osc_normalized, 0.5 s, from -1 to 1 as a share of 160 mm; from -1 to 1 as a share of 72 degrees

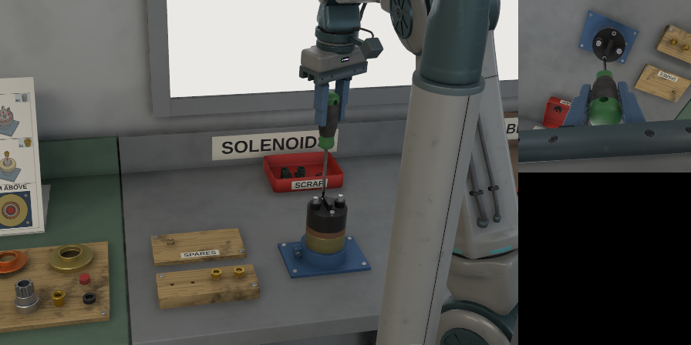R 514 126 277, 0 0 -100, -56 83 0, 31. Base. Camera -546 326 730, 88 -7 -47, -6 -100 3

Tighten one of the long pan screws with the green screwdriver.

[0.000, -0.001, 0.024, -0.004, -0.001, 0.577, 0.60, 0.000, 0.000, 0.000]
